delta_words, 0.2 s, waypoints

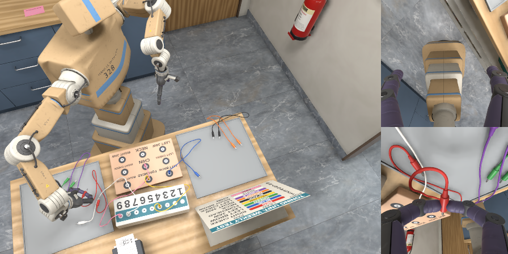R -431 1225 320, 16 86 48, -90 -7 42, 5, tips 0 -12 129, 0 10 129. L -98 1123 820, 0 100 0, -26 0 -97, 126, tips 0 75 146, 0 -74 147. Base. Camera 1310, 3 88 48, 100 -3 0

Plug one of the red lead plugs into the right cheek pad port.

R right 22 up 56 near 2 tipaway 20 cw 34 tipleft 10 close 5t500511493i500481487 L right 1 B500500499
